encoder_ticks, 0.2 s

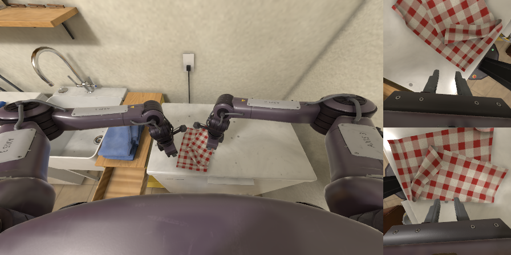R joints 79 33 -102 103 -72 -13 82, 425 -97 931, 2 5 -100, 97 -23 1, 30. L joints 77 38 -100 111 -70 -15 95, 388 95 936, 2 -10 -99, -91 -41 3, 35. Torso joints 844. Base. Head 0 56. Camera 127 0 1543, 56 0 -83, 0 -100 0
2950,2423,891,3216,1233,1901,2976,30,2924,2481,909,3314,1247,1873,3126,35,844,0,0,2048,2048,2686

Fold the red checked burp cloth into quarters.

2949,2398,903,3139,1233,1918,2978,30,2922,2497,928,3280,1248,1894,3162,35,844,0,0,2048,2048,2685
